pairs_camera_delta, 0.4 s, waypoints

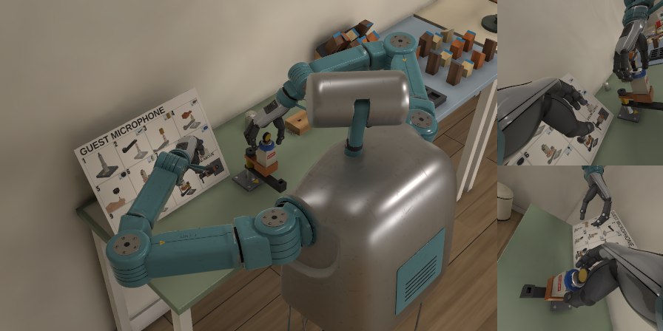R 51 -66 1812, 1 74 67, -97 16 -17, 56, tips 15 11 125, 24 82 125, 6 82 125. L -134 -12 1717, 26 40 88, 12 89 -44, 37, tips 15 -20 125, 24 -73 125, 6 -73 125. Base. Camera 1379, 0 -73 -68

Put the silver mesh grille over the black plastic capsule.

R: position x=+0 y=-23 z=-21 rotation rx=+0.0 ry=-0.1 rz=+0.1 thumb thumb_x=+0 thumb_y=+0 thumb_z=+0 index index_x=+0 index_y=-1 index_z=+0 middle middle_x=+0 middle_y=+0 middle_z=+0 | L: grip=-1 thumb thumb_x=+0 thumb_y=+0 thumb_z=+0 index index_x=+0 index_y=+1 index_z=+0 middle middle_x=+0 middle_y=+0 middle_z=+0
